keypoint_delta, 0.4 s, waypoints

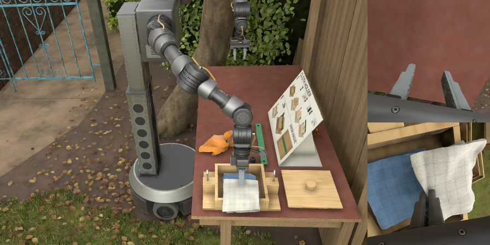R 175 1083 1049, -2 96 -29, -6 -29 -95, 2. L 279 996 1976, -1 100 0, -100 -1 7, 45. Base. Camera 1968, -3 59 80, 100 5 0

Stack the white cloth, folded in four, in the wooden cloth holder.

R502522525501503515500503505 B500500500
